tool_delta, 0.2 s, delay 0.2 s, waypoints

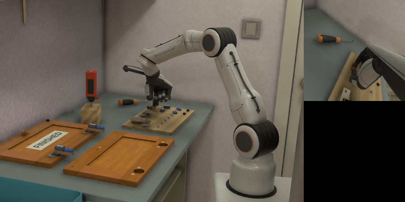R 25 572 1946, 0 100 -1, 38 1 92, 0, tips 25 51 154, 26 80 156, 9 62 96, -14 58 86, -30 57 77. Camera 1391, 1 26 96, 100 -3 0

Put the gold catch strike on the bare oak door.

R501500498500500498500t501506497i501493497m500501495r499501495l500501496
